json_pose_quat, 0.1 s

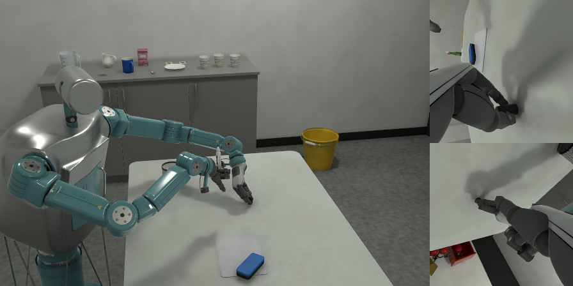R 665 168 928, 88 45 -15, -46 70 -55, 0, tips 66 95 79, 23 46 57, 5 45 54. L 685 291 760, 55 0 -83, 0 100 0, 3, tips 15 -34 125, 15 -61 126, 7 -44 74. Camera 1001 -1319 1724, -25 88 -40, 96 27 -1
{"right": {"position": [0.665, 0.168, 0.928], "rotation": [0.650, -0.385, 0.654, -0.036], "gripper": 0.000, "thumb": [0.066, 0.095, 0.079], "index": [0.023, 0.046, 0.057], "middle": [0.005, 0.045, 0.054]}, "left": {"position": [0.685, 0.291, 0.760], "rotation": [0.289, 0.001, 0.957, -0.001], "gripper": 0.003, "thumb": [0.015, -0.034, 0.125], "index": [0.015, -0.061, 0.126], "middle": [0.007, -0.044, 0.074]}}

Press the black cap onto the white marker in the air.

{"right": {"thumb": [0.065, 0.096, 0.079], "index": [0.023, 0.047, 0.055], "middle": [0.005, 0.048, 0.053]}, "left": {"gripper": 0.000, "thumb": [0.016, -0.049, 0.119], "index": [0.017, -0.047, 0.120], "middle": [0.007, -0.044, 0.071]}}
